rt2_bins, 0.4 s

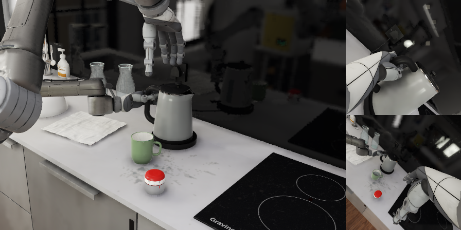R 332 -454 433, 0 0 -100, 100 0 0, 104, tips 9 -10 133, 25 112 135, 7 113 135, -11 113 131. L 776 -238 152, 6 -100 0, -100 -6 -1, 0, tips 27 -89 109, 25 -101 116, 5 -91 120, -14 -85 115. Camera -430 -835 661, 84 37 -39, 42 -91 5

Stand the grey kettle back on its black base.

0 128 128 128 128 128 128 0 128 128 128 128 128 128 128 128 128 128 128 128 128 129 128 128 128 128 12 116 194 141 127 118 139 129 115 138 130 107 140
